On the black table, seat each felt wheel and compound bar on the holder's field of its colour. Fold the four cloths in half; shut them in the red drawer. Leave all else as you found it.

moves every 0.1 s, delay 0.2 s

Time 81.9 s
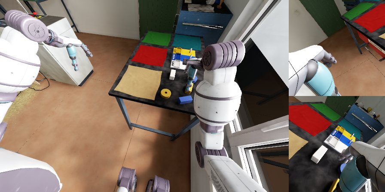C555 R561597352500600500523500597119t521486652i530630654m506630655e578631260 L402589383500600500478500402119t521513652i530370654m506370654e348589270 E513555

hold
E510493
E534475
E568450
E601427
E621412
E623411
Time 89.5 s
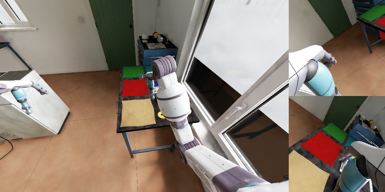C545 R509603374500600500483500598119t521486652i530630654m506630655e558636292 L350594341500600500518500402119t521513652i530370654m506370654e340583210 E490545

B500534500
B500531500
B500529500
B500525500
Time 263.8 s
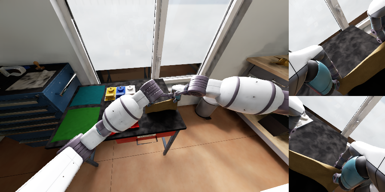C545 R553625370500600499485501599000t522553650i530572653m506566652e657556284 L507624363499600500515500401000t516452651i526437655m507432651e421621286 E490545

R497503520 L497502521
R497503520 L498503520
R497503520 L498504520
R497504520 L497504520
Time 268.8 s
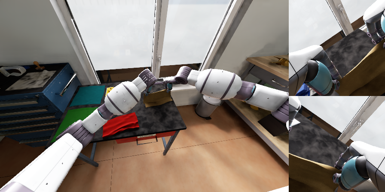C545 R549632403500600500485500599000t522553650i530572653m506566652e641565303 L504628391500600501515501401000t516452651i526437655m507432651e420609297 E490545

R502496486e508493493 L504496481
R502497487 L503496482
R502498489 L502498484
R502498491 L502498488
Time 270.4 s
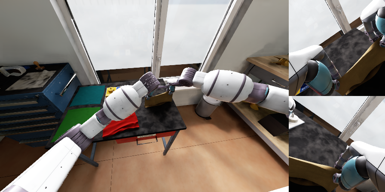C545 R550629393500600500485500599000t522553650i530572653m506566652e647562298 L506624378500600500515500401000t516452651i526437655m507432651e419612294 E490545

hold
hold
hold
hold
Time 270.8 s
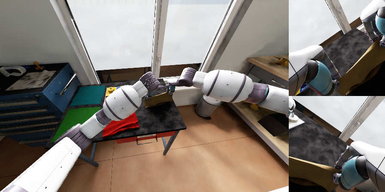C545 R550629393500600500485500599000t522553650i530572653m506566652e647562298 L506624378500600500515500401000t516452651i526437655m507432651e419612294 E490545

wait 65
R500501501 L500501501
R500502502 L499502502
R500504503 L499505504
R500505505 L499507507
R499507508 L498509510
R498508510 L498510513
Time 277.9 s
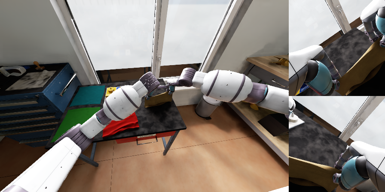C545 R550630394500600500485500599000t522553650i530572653m506566652e646562298 L506625379500600500515500401000t516452651i526437655m507432651e419613294 E490545

R498510511 L498512514
R499510511 L498512515e500498502
R499509510 L497511514
R499508510 L497511514
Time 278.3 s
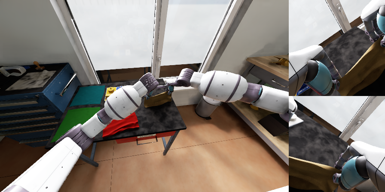C545 R550633398500600500485500599000t522553650i530572653m506566652e644564300 L506629384500600500515500401000t516452651i526437655m507432651e420613294 E490545

R498509510 L498513513
R498510509 L498513512
R498511508 L498514512
R499511508 L497514511
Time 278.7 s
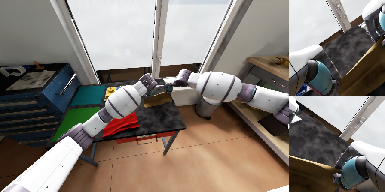C545 R549637402500600499485501599000t522553650i530572653m506566652e642566302 L505634389500600500515500401000t516452651i526437655m507432651e420612295 E490545

R499512507 L498515510
R499512506 L498515509
R499511505 L499514506
R499509503 L499511504
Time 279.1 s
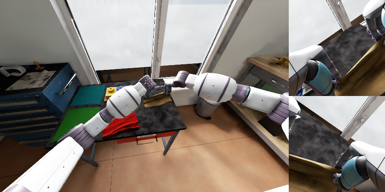C545 R549641405500600500485500599000t522553650i530572653m506566652e639569304 L504640394500600500515500401000t516452651i526437655m507432651e422613295 E490545

R500506502 L500507502
R500503501e499498501 L500504502e498498501
L500502501
hold
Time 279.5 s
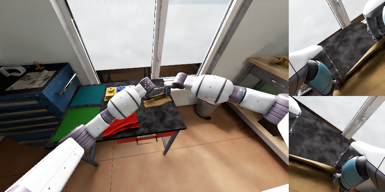C545 R548645407500600500485500599000t522553650i530572653m506566652e638570305 L503645396500600500515500401000t516451651i526437655m507432651e422614294 E490545

hold
R500501500
hold
hold
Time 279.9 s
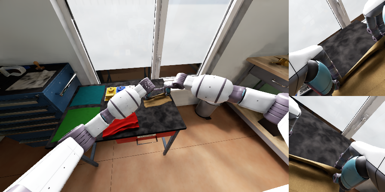C545 R548646407500600500485500599000t522553650i530572653m506566652e638570305 L503645396500600500515500401000t516451651i526437655m507432651e422613294 E490545

R500500500
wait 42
R500500501t502518493 L500500501
R500500502t501510496i500493497m500500499 L499500502t507487496i502513495m500498501
R500499504t500492501i500504500m500511501 L499499504t506504501i503493500m499489502
R500498506t499478503i500512502m500518502 L498498506t506517503i503479500m499484503
R499496508t499475503i500514502m500519502 L498496508t505520502i502480500m499485502
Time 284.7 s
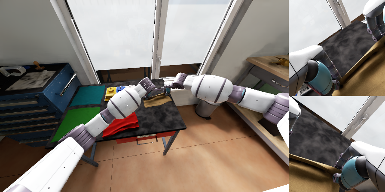C545 R548646407500600500485500599000t523554651i530573653m506567652e638570305 L503645397500600500515500401000t516452651i527437655m507431652e422613295 E490545

R499495510 L497495509t502517502i501481500m500491501
R500494510t500493500i500504500m500504500 L497494509t500507500
R500493509 L497494509t500501500i500496500
R500492509 L498492508
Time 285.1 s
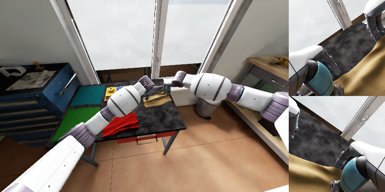C545 R548644411500600500485500599036t521530653i530586655m506586654e636570307 L502644400500600500515500401035t522470653i530416655m506414654e422612296 E490545

R500491508 L498491508
R500490506 L498490506i500501500
R499490504 L498490505
R500489502 L499490503
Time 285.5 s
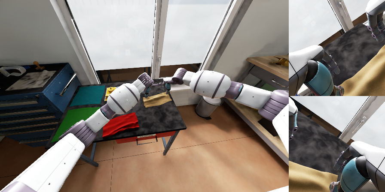C545 R548641414500600500485500599036t522530653i530586655m506586654e635569309 L501640404500600500515500401037t522470653i530413655m506414654e423610298 E490545

R500488501 L499489502
R500487500 L499489501
R500488500 L499488501
R500489500e502492501 L499489501
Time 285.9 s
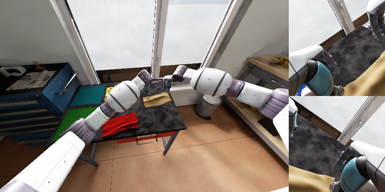C545 R548636415500600500485500599036t522530653i530586655m506586654e635568309 L501636405500600500515500401036t522470653i530414655m506414654e423608299 E490545

R500489500 L500488502
R500490501 L500490502
R501492501 L500492501e498494504
R501495500 L499496500
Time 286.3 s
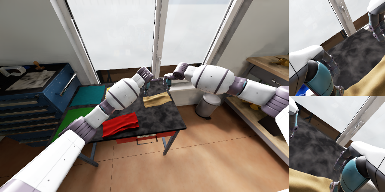C545 R548631415500600500485500599036t522530653i530586655m506586654e635565309 L501631405500600500515500401036t522470653i530414655m506414654e423606301 E490545

R500497500 L499497500
hold
R500499500
hold
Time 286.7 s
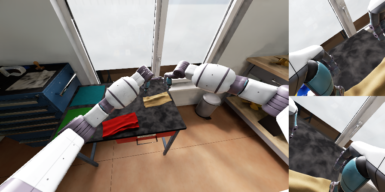C545 R548629415500600500485500599036t522530653i530586655m506586654e636564309 L500629405500600500515500401036t522470653i530414655m506414654e423605302 E490545

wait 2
B500502500
B499505500
B498509500
B497513499
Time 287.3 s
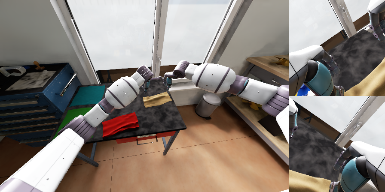C545 R548629415500600500485500599036t522530653i530586655m506586654e636564309 L500629405500600500515500401036t522470653i530414655m506414654e422605302 E490545

B497517499
L499499500 B496520499
B495523499
B494526499
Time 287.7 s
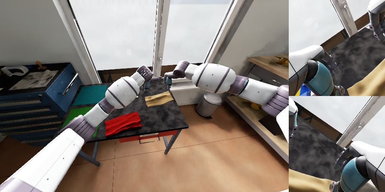C545 R548629415500600500485500599036t522530653i530586655m506586654e636564310 L500629405500600500515500401036t522470653i530414655m506414654e423605302 E490545

B494529499
B494532499
B493534498
B493536498
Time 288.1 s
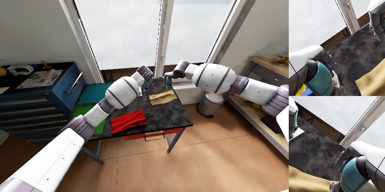C545 R548629415500600500485500599036t522530653i530586655m506586654e637564310 L500629405500600500515500401036t522470653i530414655m506414654e424605302 E490545

B492538499
B492540499
B492540498
B492541498
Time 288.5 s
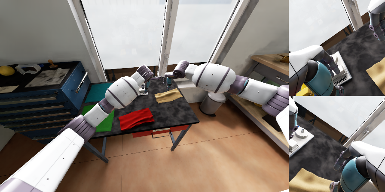C545 R548629415500600500485500599036t522530653i530586655m506586654e637564310 L500629405500600500515500401036t522470653i530414655m506414654e424605303 E490545

B492541498
B491541498
B492541498
B492540499
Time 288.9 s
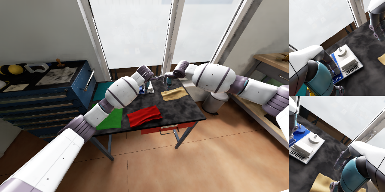C545 R548629415500600500485500599036t522530653i530586655m506586654e638564310 L500629405500600500515500401036t522470653i530414655m506414654e424605302 E490545

B492539499
B492537499
B493536498
B493533498
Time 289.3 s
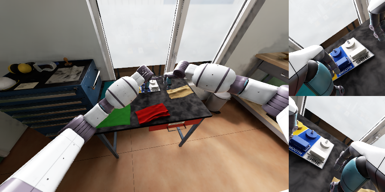C545 R548629415500600500485500599036t522530653i530586655m506586654e638564310 L500629405500600500515500401036t522470653i530414655m506414654e425605303 E490545

B494531499
B494528499
B495525499
B495522499
